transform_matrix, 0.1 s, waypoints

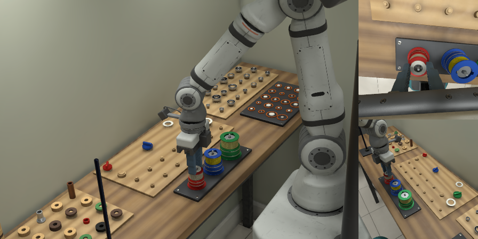R 370 115 72, 0 0 -100, 11 -99 0, 29. Camera -362 1234 994, 49 -71 -50, -84 -53 -7
matrix: 0.994 0.113 0.004 0.370 0.113 -0.994 0.000 0.115 0.004 0.000 -1.000 0.072; gripper: 0.029

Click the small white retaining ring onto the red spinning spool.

matrix: 0.994 0.111 0.008 0.370 0.111 -0.994 -0.001 0.115 0.008 0.002 -1.000 0.073; gripper: 0.036
